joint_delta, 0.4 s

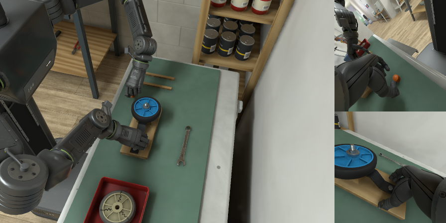R joints 94 40 -121 126 -154 54 -58, 455 -52 48, 1 37 -93, 100 -1 1, 65, tips 13 1 105, 18 78 105, 4 78 105, -11 78 102, -23 80 90. L joints 95 59 -119 117 116 -43 -63, 382 158 37, 0 0 -100, 18 98 0, 18, tips 14 -18 90, 14 -61 91, 5 -37 62, -8 -34 55, -18 -33 50. Torso joints 725. Base. Camera 636 -547 886, -9 60 -79, 98 21 5

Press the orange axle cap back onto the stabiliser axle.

R495500498492509487499501t500500500i500500500m499500500r497499500l500500500 L474490499483494515486501t500501500i500500500m500500500r500500500l500500500 B500500500
